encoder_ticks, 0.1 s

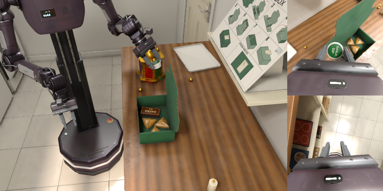R joints 5 10 -33 98 7 -77 28, 501 -74 942, 40 0 -92, 0 -100 0, 35. L joints -18 17 20 134 -27 -83 49, 436 391 1117, 54 39 -75, 50 -86 -9, 53. Torso joints 906. Base. Camera 1338 6 1796, -70 24 -67, 36 93 -4
2104,2165,1669,3165,2129,1174,2363,35,1840,2244,2277,3575,1736,1107,2610,53,906,0,0,2048

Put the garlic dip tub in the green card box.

2105,2165,1667,3164,2130,1174,2363,35,1946,2060,2310,3548,1629,1070,2484,52,906,0,0,2048
